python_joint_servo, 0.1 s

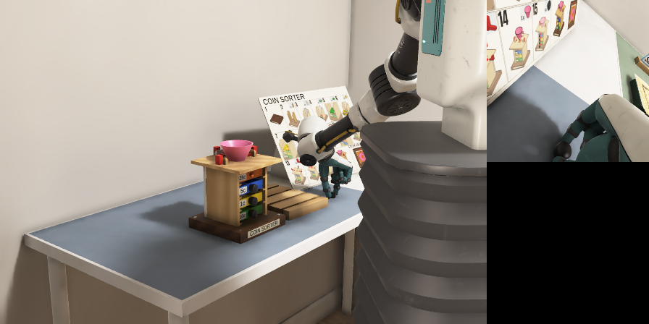R joints -11 53 44 26 -65 114, 73 -777 17, -4 -3 -100, -71 -70 4, 7, tips 15 32 125, 15 64 125, 7 44 68, -10 41 60, -21 40 54. Torso joints 443. Base. Camera 349 850 516, -1 -97 -24, -100 2 -1
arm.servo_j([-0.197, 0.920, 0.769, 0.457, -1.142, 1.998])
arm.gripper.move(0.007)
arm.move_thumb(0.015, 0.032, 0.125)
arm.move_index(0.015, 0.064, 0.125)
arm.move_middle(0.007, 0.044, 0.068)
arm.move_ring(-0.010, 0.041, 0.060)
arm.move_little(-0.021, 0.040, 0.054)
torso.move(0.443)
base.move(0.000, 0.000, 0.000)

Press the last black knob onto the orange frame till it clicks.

arm.servo_j([-0.221, 0.927, 0.799, 0.468, -1.152, 2.014])
arm.gripper.move(0.000)
arm.move_thumb(0.015, 0.039, 0.123)
arm.move_index(0.016, 0.057, 0.124)
arm.move_middle(0.007, 0.044, 0.067)
arm.move_ring(-0.010, 0.042, 0.059)
arm.move_little(-0.021, 0.041, 0.054)
